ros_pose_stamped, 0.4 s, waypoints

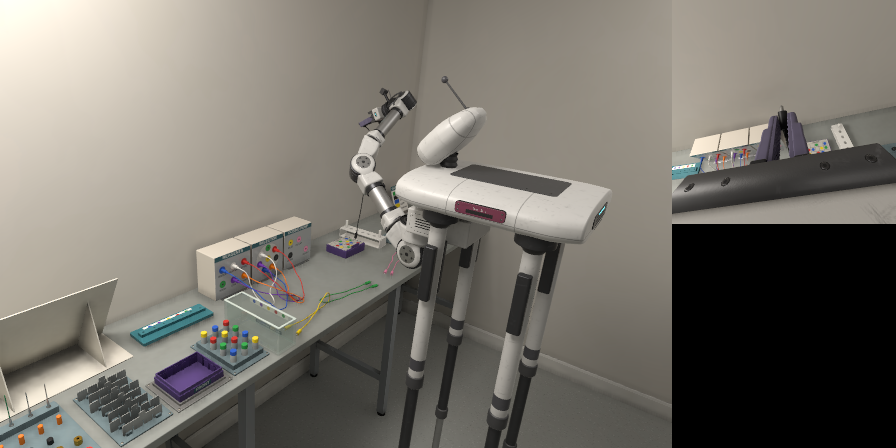R 720 -363 655, 86 -2 -51, -3 -100 -1, 11. Base. Camera -394 1360 966, 54 -76 -35, -80 -60 6
pose: {position: {x: 0.7204, y: -0.3626, z: 0.6548}, orientation: {x: 0.868, y: -0.015, z: 0.496, w: 0.004}}
gripper: {position: 0.0114}
base: {forward: 0.0000, left: 0.0000, turn_left: 0.000}

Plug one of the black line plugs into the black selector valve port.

pose: {position: {x: 0.7404, y: -0.3261, z: 0.6734}, orientation: {x: 0.856, y: -0.008, z: 0.517, w: 0.001}}
gripper: {position: 0.0000}
